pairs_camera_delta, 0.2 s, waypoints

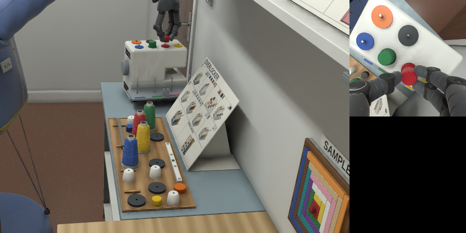R -38 -342 2067, -9 89 45, 64 -29 71, 18, tips 0 -21 176, 15 20 177, -15 19 178. Base. Camera 905, 8 -89 -45

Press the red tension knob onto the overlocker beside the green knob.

position x=+2 y=+5 z=+3 rotation rx=-0.1 ry=+0.2 rz=+0.1 grip=-15 thumb thumb_x=+0 thumb_y=+27 thumb_z=-13 index index_x=+0 index_y=-22 index_z=-9 middle middle_x=+0 middle_y=-23 middle_z=-9 | base forward=+0 left=+0 turn_left=-0.1
